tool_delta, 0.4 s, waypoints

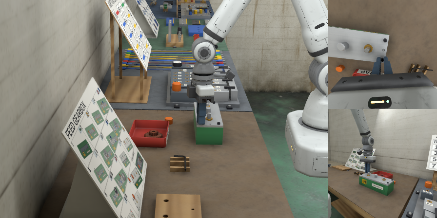R 123 590 1617, 0 100 0, 20 0 -98, 8. Base. Camera 672, 0 33 95, 100 -1 0

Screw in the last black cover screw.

R500500500500500450515 B500500500
